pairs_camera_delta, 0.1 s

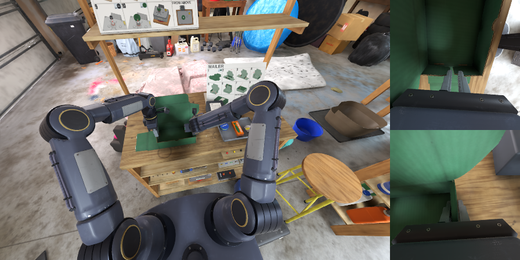R -16 -11 847, -12 6 99, 98 -13 13, 15. L -227 20 767, 3 72 69, 19 68 -71, 14. Base. Head -12 52. Camera 1560, 0 -62 -78

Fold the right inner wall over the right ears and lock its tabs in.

R: position x=+0 y=+0 z=+1 rotation rx=+0.7 ry=+0.1 rz=-0.1 | L: position x=+0 y=+6 z=+7 rotation rx=-0.1 ry=+0.1 rz=+0.0 grip=+2 | base forward=+0 left=+0 turn_left=+0.0
